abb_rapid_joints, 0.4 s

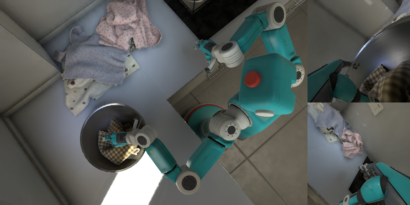R joints 126 11 -77 109 -95 103 -84, 298 40 214, 0 0 -100, 100 0 0, 63, tips 10 -8 81, 14 69 82, 3 70 83, -8 70 80, -19 69 68. L joints 118 111 -99 114 38 -71 61, 276 478 121, 20 29 -94, -54 -77 -35, 63, tips 10 8 81, 16 -69 82, 4 -70 83, -7 -26 44, -14 -25 40. Torso joints 275. Camera 150 378 1038, 15 -11 -98, -63 -78 -1
T_ROB_R: MoveAbsJ [125.5,11.5,-76.9,108.9,-94.6,103.5,-84.2], vmax, fine, tool0;
T_ROB_R: g_MoveTo 63.4;
T_ROB_R: Set_thumb [9.8,-7.6,81.3];
T_ROB_R: Set_index [13.9,69.4,82.1];
T_ROB_R: Set_middle [2.6,69.8,82.7];
T_ROB_R: Set_ring [-8.3,70.1,80.3];
T_ROB_R: Set_little [-18.6,68.6,67.6];
T_ROB_L: MoveAbsJ [117.6,111.5,-98.8,113.9,38.1,-71.2,60.8], vmax, fine, tool0;
T_ROB_L: g_MoveTo 63.4;
T_ROB_L: Set_thumb [10.0,8.0,81.1];
T_ROB_L: Set_index [16.0,-69.2,82.3];
T_ROB_L: Set_middle [4.4,-69.6,82.6];
T_ROB_L: Set_ring [-6.5,-26.1,44.0];
T_ROB_L: Set_little [-13.6,-25.3,40.0];
Set_torso [275.2];

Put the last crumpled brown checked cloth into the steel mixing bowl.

T_ROB_L: MoveAbsJ [118.9,111.5,-91.3,116.5,38.7,-72.9,56.0], vmax, fine, tool0;
T_ROB_L: g_MoveTo 34.5;
T_ROB_L: Set_thumb [10.0,-8.8,82.2];
T_ROB_L: Set_index [15.9,-54.8,82.5];
T_ROB_L: Set_middle [4.1,-52.8,82.9];
T_ROB_L: Set_ring [-6.3,-27.0,44.0];
T_ROB_L: Set_little [-12.6,-25.1,39.7];
